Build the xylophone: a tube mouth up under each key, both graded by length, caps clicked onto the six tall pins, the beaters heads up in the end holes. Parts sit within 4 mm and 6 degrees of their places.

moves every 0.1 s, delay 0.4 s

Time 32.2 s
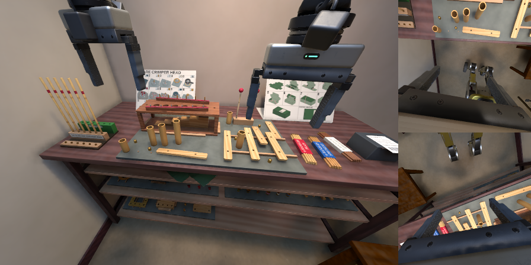C535 R543533306500600500404500529110e596491258 L456521325500600500596500471110e407481274 E517534

hold
R500498500 L500498500
R500492500e500492500 L500492500e500492500
R500484500e500483500 L500484500e500483500
R500477500e500478500 L500477500e500478500
R500473500e499477500 L500473500e502477500
R500476500e499478500 L500476500e501478500
R500479500e500479500 L500479500e500479500
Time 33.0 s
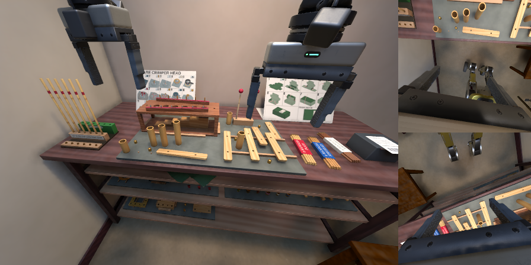C535 R543533306500600500404500529110e595492258 L456521325500600500596500471110e407482274 E517534

R500479500e500479500 L500479500e500479500
R500479500e500479500 L500479500e500479500
R500480500e500479500 L500480500e500479500
R500481500e500480500 L500481500e500479500
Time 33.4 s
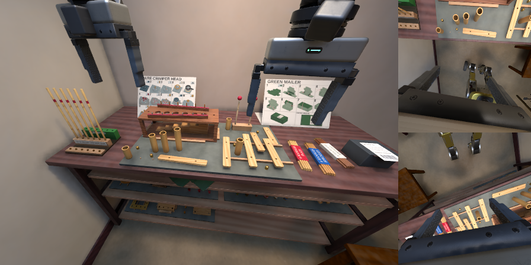C535 R543531306500600500404500529110e595491258 L456519325500600500596500471110e408481274 E517534

R500484500e501481500 L500484500e499481500
R500490500e502486500 L500490500e498486501
hold
hold
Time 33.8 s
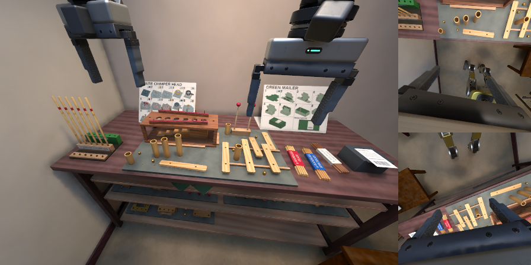C535 R543531306500600500404500529110e595492258 L456519325500600500596500471110e408482274 E517534

hold
hold
hold
B500500502
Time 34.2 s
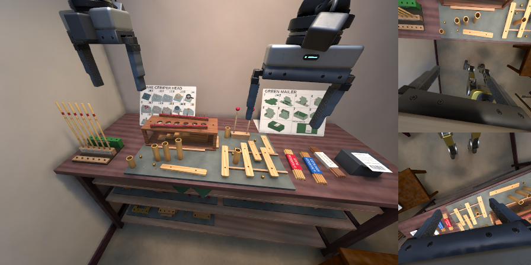C535 R543533306500600500404500529110e596491258 L456521325500600500596500471110e407481274 E517534

L500500500 B501500507
R500500500 B502500515
B503500523
L499500500 B504500531
R499500500 B505500539
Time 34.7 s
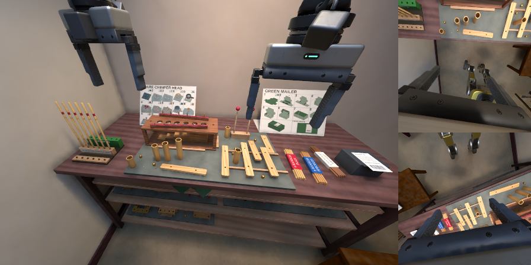C535 R543533306500600500404500529110e596491258 L456521325500600500596500471110e407481274 E517534

L499500500 B506500546
B507500552
B508501558
B508501564
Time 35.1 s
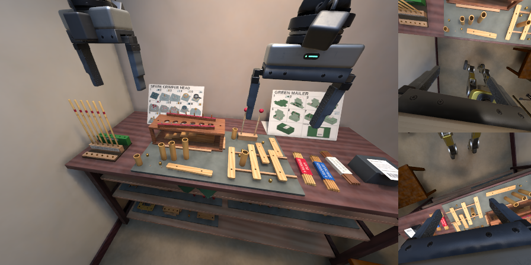C535 R543533306500600500404500529110e595491258 L456521325500600500596500471110e407481274 E517534

R499500501 L499500500 B509501569
B509500573
B510500576
B510501579
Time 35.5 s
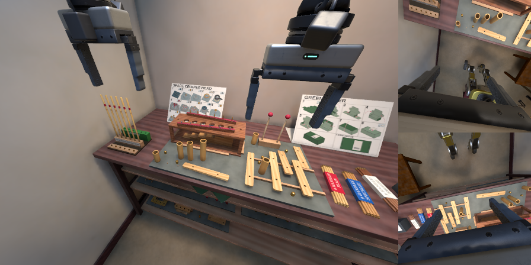C535 R543533306500600500404500529110e595491258 L456521325500600500596500471110e407481274 E517534

B511501582
L499500500 B511501583
B511501583
B510501583
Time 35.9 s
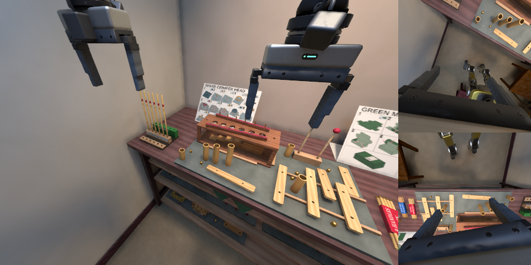C535 R543533307500600500404500529110e595491259 L456521325500600500596500471110e407481274 E517534

B510501582
B510501580
B510500577
B510500573
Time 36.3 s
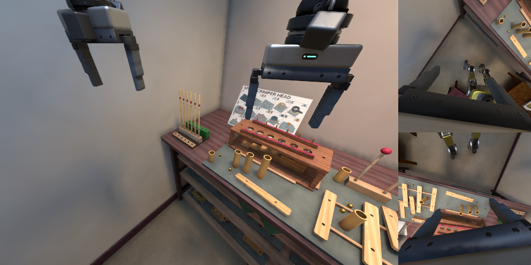C535 R543533307500600500404500529110e595491258 L456521325500600500596500471110e407481274 E517534

B509501569
B508501565
B508500560
B507500553
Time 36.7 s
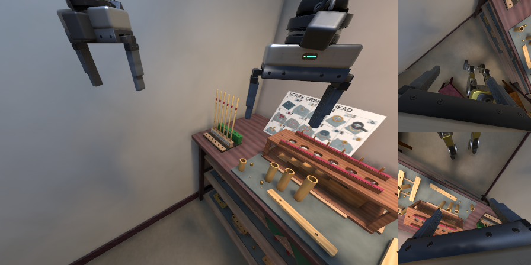C535 R543533306500600500404500529110e594491262 L456521325500600500596500471110e405481272 E517534

L502500500 B506500547
B505500540
B504500533
R501500499 B503500525
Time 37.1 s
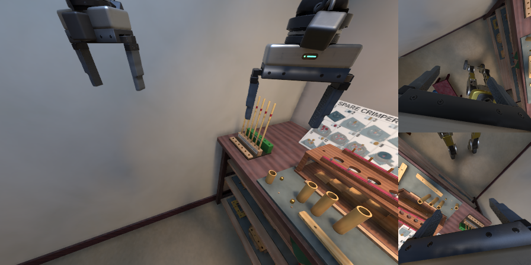C535 R543533306500600500404500529110e596491258 L456521325500600500596500471110e407481274 E517534

B503500517
L501500500 B502500508
R501500500 B502500499
B506500489
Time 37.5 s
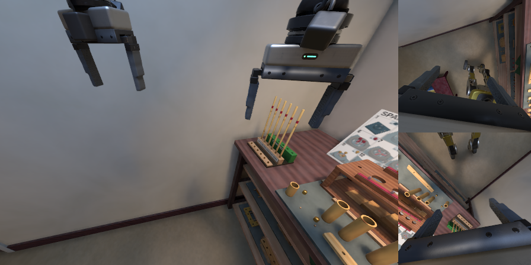C535 R543533306500600500404500529110e595491258 L456521325500600500596500471110e407481274 E517534

L501499500 B513500477
B520500465
L502501503 B526499453
B532498444
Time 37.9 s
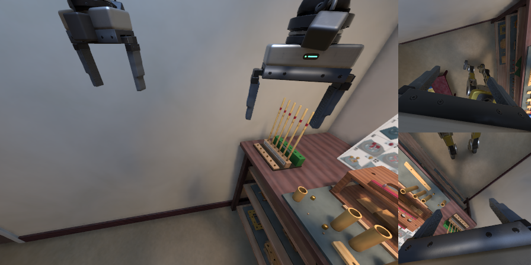C535 R543533306500600500404500529110e596491258 L456521325500600500596500471110e407481274 E517534

R502500500 B536498436
B540498430
B542497425
L501500500 B543497423
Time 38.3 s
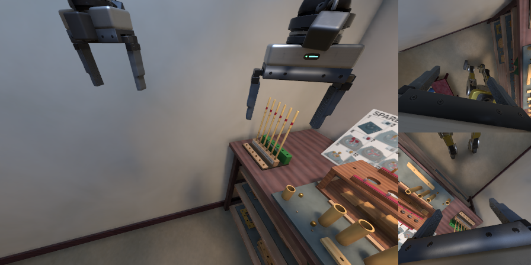C535 R543533306500600500404500529110e596491258 L456521325500600500596500471110e408481274 E517534

B543497423
B542497425
B540497429
B537497434
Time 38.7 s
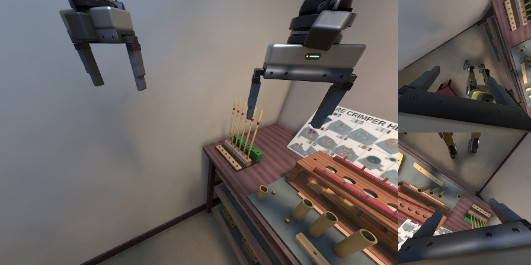C535 R544533306500600500404500529110e596491258 L457521325500600500596500471110e408481274 E517534

B533498441
B528499451
B521499462
B515500473
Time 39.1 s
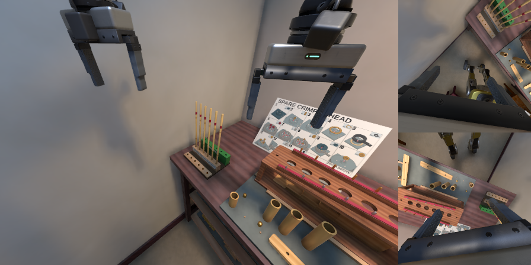C535 R544533306500600500404500529110e596491258 L457521325500600500596500471110e408481274 E517534

L499499498 B508500485
R498499499 L498499499
hold
L499500499
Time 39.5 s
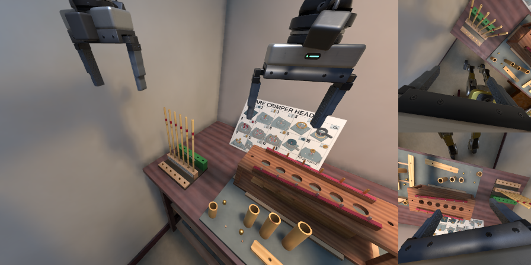C535 R544533306500600500404500529110e596491258 L457521325500600500596500471110e408481276 E517534

hold
R501501501
hold
hold
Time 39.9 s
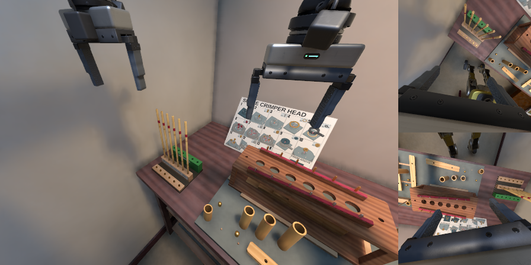C535 R543533306500600500404500529110e596491258 L456521325500600500596500471110e407481274 E517534

E499500
E486501
E460504
E427507
E395510
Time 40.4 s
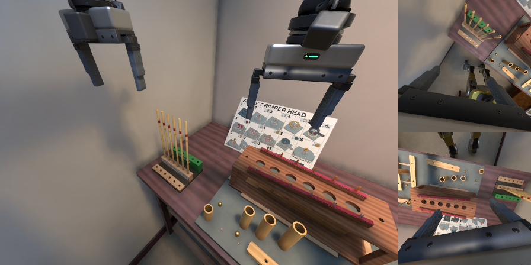C535 R543533306500600500404500529110e596491258 L456521325500600500596500471110e407481274 E517534

E371511
E359512
E359513
E372512
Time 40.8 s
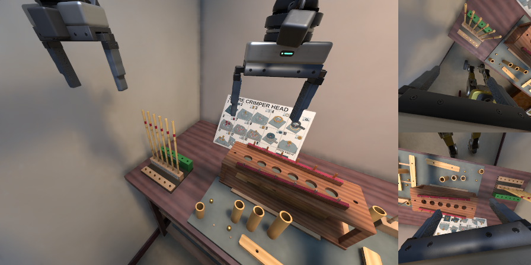C535 R532533311500600500401500515110e590491271 L443521318500600500599500485110e401481261 E509535

E397509
E432506
hold
hold
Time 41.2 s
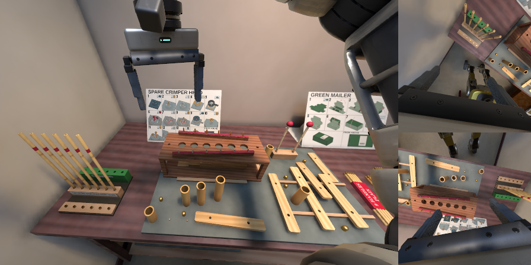C538 R480532314500600500409500459110e551490312 L402520271500600500591500541110e398479201 E476538

hold
hold
hold
hold
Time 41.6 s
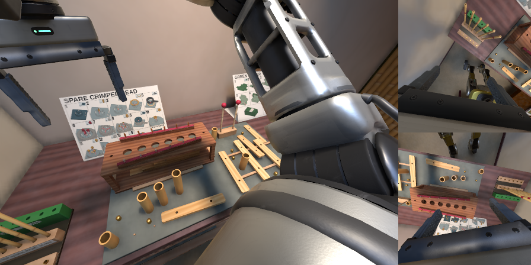C540 R451531301500600500428500430110e519489324 L393519235500600500572500570110e413479167 E456540

R501502500500500500460
R506511502500500500460
R513522504500499500460
R519533506500498500477
R523541507500497500500
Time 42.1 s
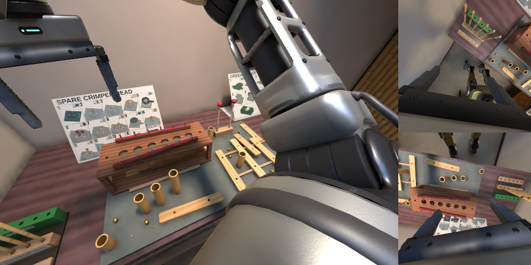C540 R449531300500600500430500428110e516489324 L392519231500600500570500572110e415479164 E454540

R525544507500497500500e523518516
R525544507500497500500e523517514
R525544507500497500500e522519513
R525544507499497500500e521521512
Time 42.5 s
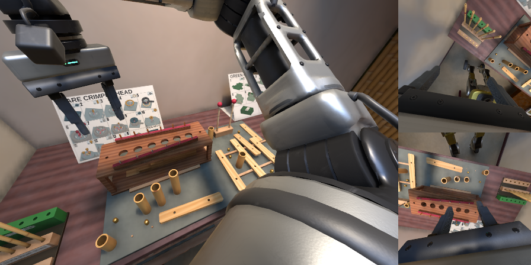C540 R455542302500600500432500427054e521493328 L392519231500600500570500572110e415479164 E454540

R525544508500497499500
R525543508500496499500
R524543507500497500500
R523541506500498500500
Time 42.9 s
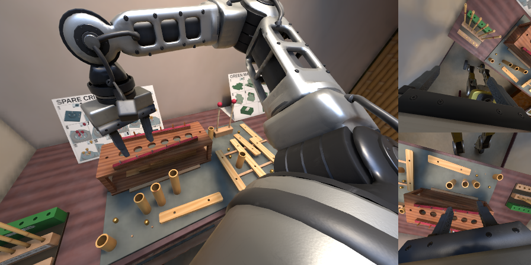C540 R466561305500600500435500424054e530501335 L392519231500600500570500572110e415479164 E454540

R518534505500498500500
R512525504
R506514502
hold
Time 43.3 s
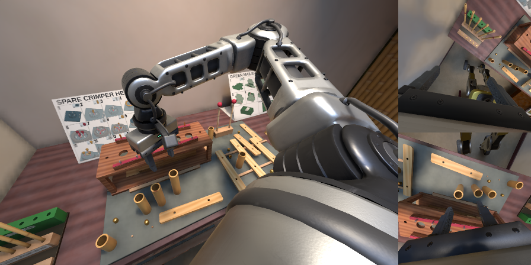C540 R476578308500600500439500421054e539511339 L392519231500600500570500572110e415479164 E454540

hold
hold
R499508499e496499500
R499517499
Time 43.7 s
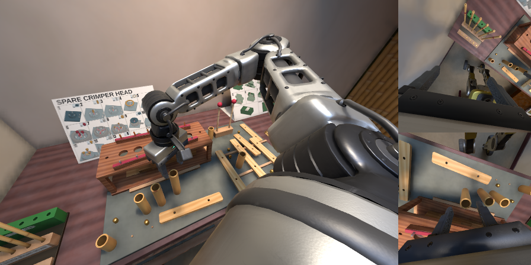C540 R481590309500600500440500420054e544517341 L392519231500600500570500572110e415479164 E454540

R499518499
R499514499
R500507500
R500502500
hold
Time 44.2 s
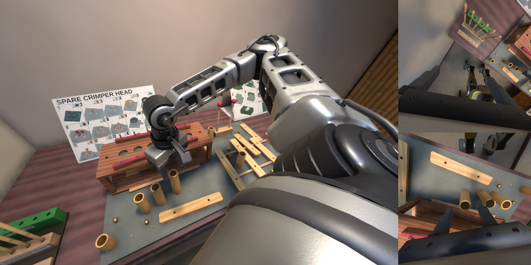C540 R481593309500600500440500420054e543518341 L392519231500600500570500572110e415479164 E454540

R500500500500500500460
R500500500500500500460
R500500500500500500460
R500500500500500500472
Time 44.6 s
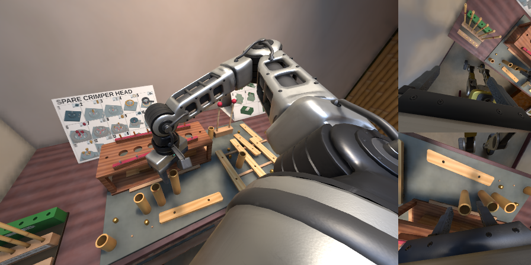C540 R481597309500600500440500420054e542519341 L392519231500600500570500572110e415479164 E454540

hold
hold
R500490500
R500479500500499500500
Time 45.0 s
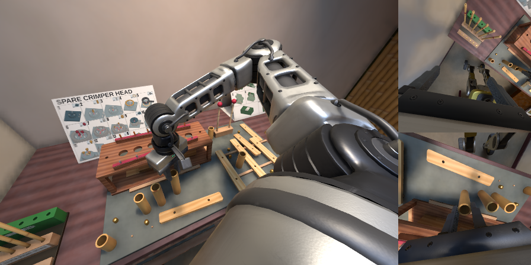C540 R481597309500600500440500420028e542519341 L392519231500600500570500572110e415479164 E454540

R498465501500498500500
R495456503500498500500
R489452505500497500500e500479495
R483453507500495500500e493477494
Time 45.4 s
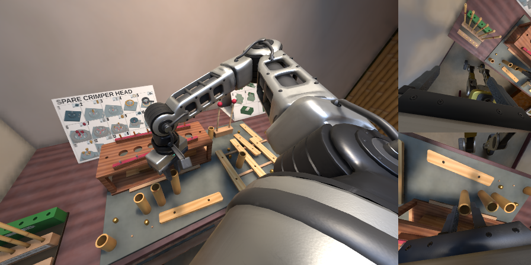C540 R481595309500600500440500420028e542519341 L392519231500600500570500572110e415479164 E454540

R477456509500495500500
R472459512500495500500
R468463514500494500500
R464468516500494500500
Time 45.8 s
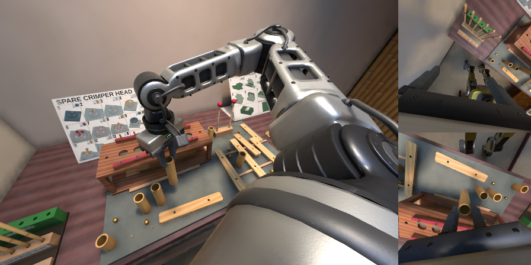C540 R479580310500600500442500418028e544512339 L392519231500600500570500572110e415479164 E454540

R460474517500495500500e466489492
R457482518501495500500e463492490
R455494520501495500500e461499490
R454505521501495501500e459506490
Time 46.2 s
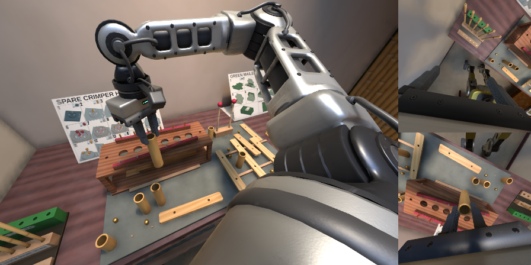C540 R467559315500600500450500413028e536504337 L392519231500600500570500572110e415479164 E454540

R455513521501495501500e461511490
R459519519501496500500e462513488
R472523513
R486523507500499501500
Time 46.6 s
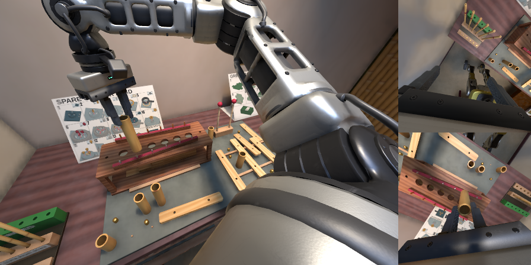C540 R449551323501600500457500410028e520501333 L392519231500600500570500572110e415479164 E454540

R496515503
hold
R500500500
hold
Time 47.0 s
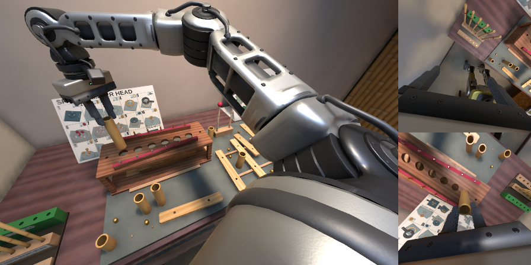C540 R432559330501600500462500407028e504507328 L392519231500600500570500572110e415479164 E454540

R500500500
R499502500
R498505499501500500500
R499509499
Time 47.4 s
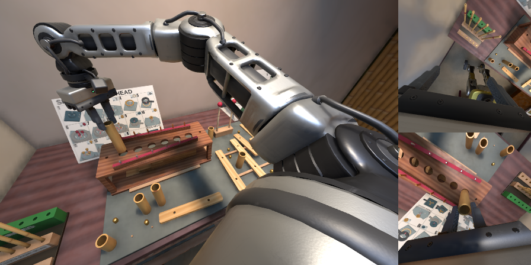C540 R431562330500600500463500407028e503509329 L392519231500600500570500572110e415479164 E454540

R500512499
R500516500
R500522501
R500534501
